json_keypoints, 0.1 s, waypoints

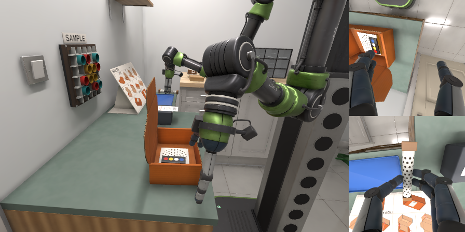R 520 -389 946, 7 -1 -100, 1 100 -1, 15, tips 0 -15 144, 12 19 145, -12 15 146. L 374 409 980, 18 -25 -95, -1 97 -25, 126, tips 0 75 145, 12 -74 146, -12 -74 147. Base. Camera 415 756 1240, 5 -93 -38, -100 -6 3
{"right": {"points": [510.6, -388.0, 1065.5, 519.5, -406.6, 946.0, 519.7, -371.8, 945.7], "thumb": [0.0, -15.0, 143.8], "index": [11.5, 18.5, 145.0], "middle": [-11.5, 15.2, 146.4]}, "left": {"points": [352.5, 438.4, 1094.7, 373.1, 479.3, 961.9, 374.4, 338.0, 998.9], "thumb": [0.0, 75.0, 145.3], "index": [11.5, -73.8, 146.4], "middle": [-11.5, -74.2, 146.6]}, "base": [0.0, 0.0, 0.000]}

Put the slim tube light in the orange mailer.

{"right": {"points": [487.0, -320.5, 1065.6, 494.7, -330.9, 945.8, 495.6, -310.4, 945.9], "thumb": [0.0, -3.6, 139.3], "index": [11.5, 11.8, 143.0], "middle": [-11.5, 0.3, 140.4]}, "left": {"points": [352.6, 437.9, 1094.8, 373.3, 478.5, 962.0, 374.6, 337.6, 999.1], "thumb": [0.0, 75.3, 145.1], "index": [11.5, -74.1, 146.3], "middle": [-11.5, -74.2, 146.3]}, "base": [-0.1, -0.2, 0.000]}
